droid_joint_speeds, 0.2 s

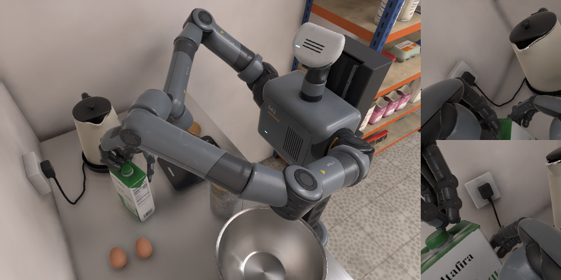R joints -51 143 63 112 -132 38 -19, 613 -92 126, 56 68 -48, 77 -64 -1, 73, tips 17 1 123, 27 90 125, 6 90 124, -16 90 121. L joints 105 37 -64 59 -86 75 -170, 619 -79 223, 0 0 -100, -79 62 0, 0, tips 16 -44 120, 24 -54 123, 6 -55 123, -14 -58 120. Torso joints 536. Camera 682 470 830, -34 -59 -73, -86 51 -1

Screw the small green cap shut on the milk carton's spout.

[0.01, 0.00, 0.00, 0.00, 0.01, 0.00, -0.01, 0.30, 0.001, 0.009, 0.001, 0.001, 0.006, 0.000, 0.000, 0.005, 0.005, 0.000, 0.000, 0.000, 0.00, -0.01, 0.00, -0.03, 0.00, 0.00, -0.01, 0.57, -0.003, 0.092, 0.009, 0.006, -0.052, 0.005, 0.000, -0.064, 0.010, -0.005, -0.024, 0.001, 0.000]
